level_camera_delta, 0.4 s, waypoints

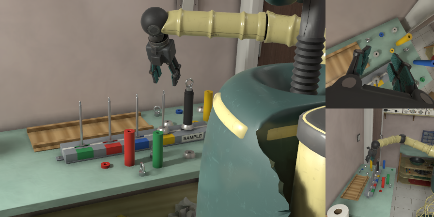R 22 514 1533, 17 89 43, 93 0 -37, 56. Base. Camera 709, 1 38 92, 100 -2 0

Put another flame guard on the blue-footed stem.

R572537625502536498500 B500500500
